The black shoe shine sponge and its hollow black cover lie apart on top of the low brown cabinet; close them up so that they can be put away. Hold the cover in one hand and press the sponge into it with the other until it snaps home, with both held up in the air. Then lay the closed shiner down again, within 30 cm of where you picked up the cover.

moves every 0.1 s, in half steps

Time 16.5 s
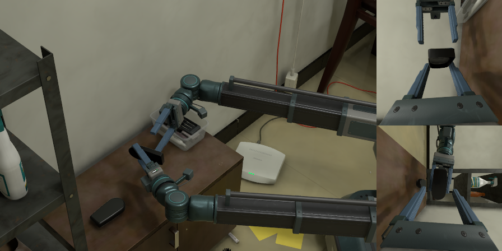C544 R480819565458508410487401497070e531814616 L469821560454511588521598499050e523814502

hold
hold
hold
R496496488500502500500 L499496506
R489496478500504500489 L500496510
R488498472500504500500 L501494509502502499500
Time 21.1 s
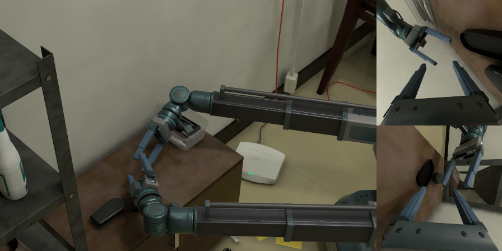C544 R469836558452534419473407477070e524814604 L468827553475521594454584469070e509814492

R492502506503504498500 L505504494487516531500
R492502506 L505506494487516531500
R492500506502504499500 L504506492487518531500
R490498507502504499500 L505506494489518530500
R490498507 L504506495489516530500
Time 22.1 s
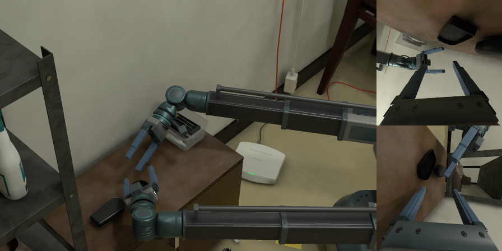C544 R463837561448537423469408476070e521814605 L470833550490531595410538478070e501814489

R489498505502504499500 L504512492489518530500
R490498502503504500500 L504514492489518530500
R490498502503504500500 L501514492487518531500
R488500504502504499500 L502516489489518530500
R491500504502504499500 L500514490488516525500
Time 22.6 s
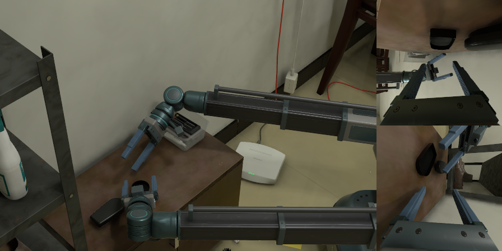C544 R460838562446538425468408476070e519814605 L470838548495537593401513490070e498814489

R492500503502502499500 L501512492491512521500
R496498501 L501506494494508512500
L500500497496504505500
hold
hold
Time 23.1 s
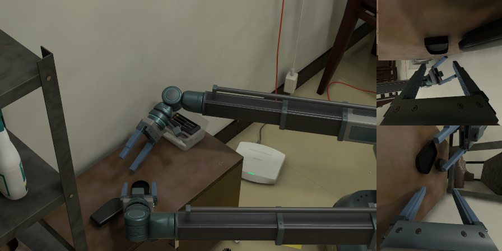C544 R459839562445540426467409476070e518814605 L470841546497542591400500497070e497814488

L500510507493502500500
L502524513486504500500
L502528516483504500500
L501524512484502499492
L500520510487500499500
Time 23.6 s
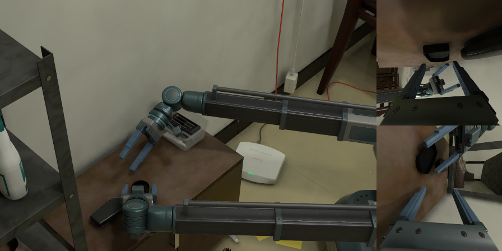C544 R459839562445540426467409476070e518814605 L470847549500552585400500500069e496814494

L501518509487500499500
L501516509488500501500
L500514507490500500500
hold
hold
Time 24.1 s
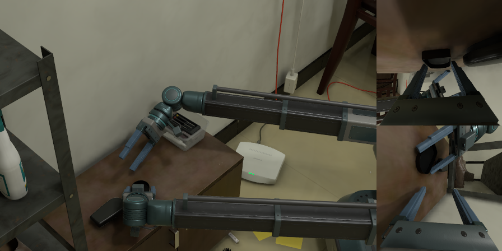C544 R459839562445540426467409476070e518814605 L470851551500559581400500500062e495814498

hold
L500496500498500501489
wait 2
L502494499500500500500
L502494499500500500495
hold
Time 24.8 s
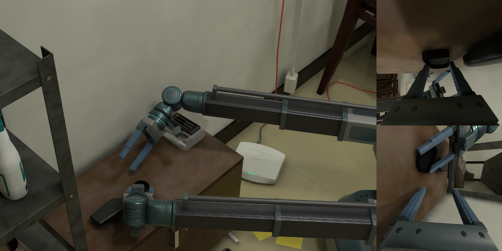C544 R459839562445540426467409476070e518814605 L470851551500559581400500500050e496814498

L500496500500500500490
hold
L500494500500500500504
hold
hold
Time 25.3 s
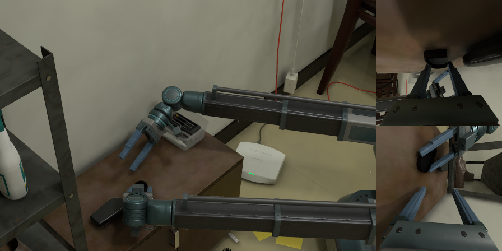C544 R459839562445540426467409476070e518814605 L470851551500559581400500500043e495814498

hold
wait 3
L502496499500500500496
hold
L500496500500500500495
hold
